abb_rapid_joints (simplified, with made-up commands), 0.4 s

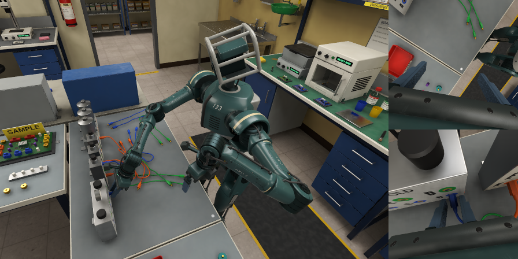R joints 75 -6 -90 52 46 -67 68, 634 60 52, 56 -1 -83, -1 -100 1, 27. L joints 81 83 -50 122 114 -103 -24, 332 316 292, 9 -24 -97, -93 -36 1, 110. Torso joints 456. Base. Camera 573 781 940, -34 -71 -62, -91 41 3
T_ROB_R: MoveAbsJ [75.1,-5.6,-90.4,51.8,46.1,-66.6,67.6], v10, fine, tool0;
T_ROB_R: g_MoveTo 26.8;
T_ROB_L: MoveAbsJ [80.7,82.7,-50.1,122.2,113.6,-102.8,-23.8], v10, fine, tool0;
T_ROB_L: g_MoveTo 110.0;
Set_torso [456.0];
Set_base [0.0,0.0,0.0];

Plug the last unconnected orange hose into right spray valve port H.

T_ROB_R: MoveAbsJ [78.3,-1.2,-88.2,63.3,46.3,-75.1,72.4], v150, fine, tool0;
